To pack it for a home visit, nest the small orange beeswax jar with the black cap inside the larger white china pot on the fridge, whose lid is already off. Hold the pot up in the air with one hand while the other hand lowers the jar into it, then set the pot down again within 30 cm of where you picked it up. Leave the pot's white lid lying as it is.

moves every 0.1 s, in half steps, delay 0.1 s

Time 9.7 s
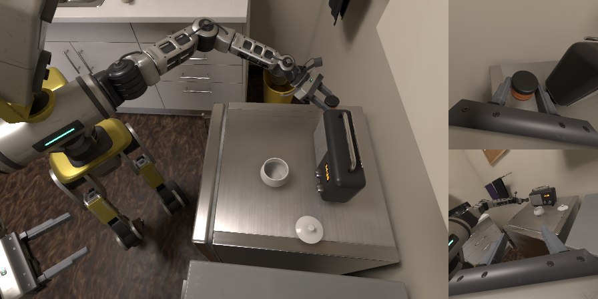C559 R424621278575526560558516420070e348668256 L579667393575543449444500417048e470621440

R555514513487508519500 L405462460500522500500
R555514513487508519500 L413472446500520500500
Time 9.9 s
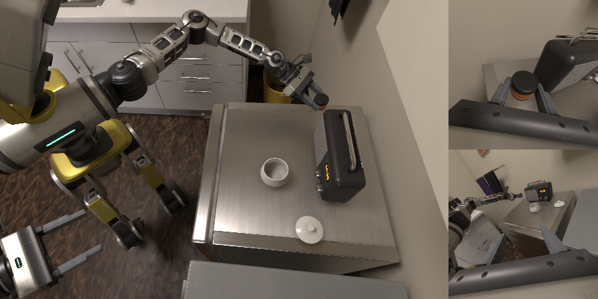C559 R428622279575532557556516418070e350666254 L571664391572542445439501421048e466620443

R555514513487508517500 L421482431498520499500
R555514511487508517500 L429490419498520501500
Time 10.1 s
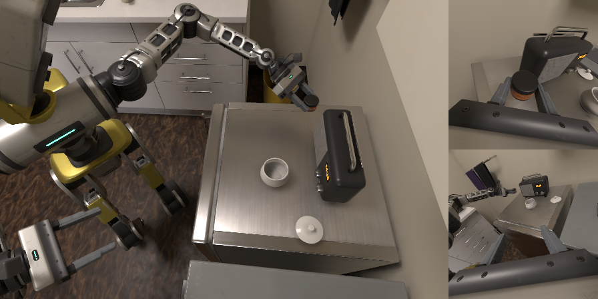C559 R436624281574543552551516415070e357660252 L560660384567542439432501426048e460615447

R555514513487508519500 L433494410499518502500
R553512512487508519500 L434496406500516500500
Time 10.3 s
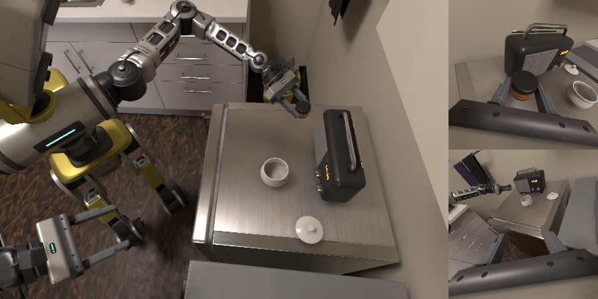C559 R442626282572550548548515413070e362656251 L552659375562542434427500431048e460612447

R553512510487508517500 L434496406500516500500
R553512512487508517500e555462511 L436494406500518500500
